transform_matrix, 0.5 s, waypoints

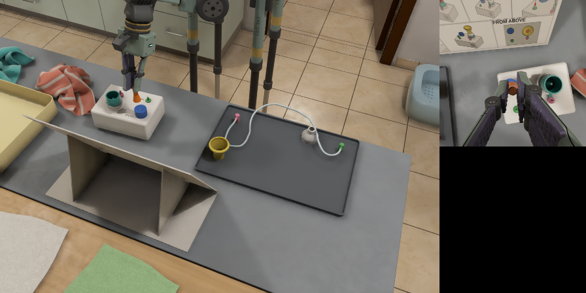R 706 -7 190, 34 -2 -94, -7 -100 -1, 12. Camera 1402 551 938, -60 -26 -76, -41 91 2
matrix: 0.937 -0.069 0.343 0.706 -0.067 -0.998 -0.017 -0.007 0.344 -0.007 -0.939 0.190; gripper: 0.012

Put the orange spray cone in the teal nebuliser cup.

matrix: 0.922 -0.186 0.340 0.705 -0.175 -0.983 -0.062 -0.091 0.346 -0.002 -0.938 0.186; gripper: 0.000
